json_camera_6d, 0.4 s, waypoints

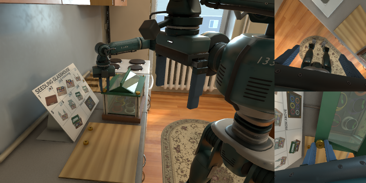R -174 -16 972, -2 90 43, 96 -10 27, 23. L 82 -3 401, -2 90 43, -42 -39 82, 110. Base. Camera 596, 2 -90 -42
{"right": {"position": [-0.174, -0.016, 0.972], "rotation": [-0.283, -0.416, 0.864, 0.959, -0.101, 0.265], "gripper": 0.023}, "left": {"position": [0.082, -0.003, 0.401], "rotation": [-0.906, 0.163, -0.392, -0.423, -0.394, 0.816], "gripper": 0.110}, "base": [0.000, 0.000, 0.000]}

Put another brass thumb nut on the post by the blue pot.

{"right": {"position": [-0.174, -0.016, 0.973], "rotation": [-0.278, -0.416, 0.866, 0.960, -0.099, 0.261], "gripper": 0.040}, "left": {"position": [0.082, -0.003, 0.401], "rotation": [-0.906, 0.162, -0.392, -0.423, -0.394, 0.816], "gripper": 0.110}, "base": [0.000, 0.000, 0.000]}
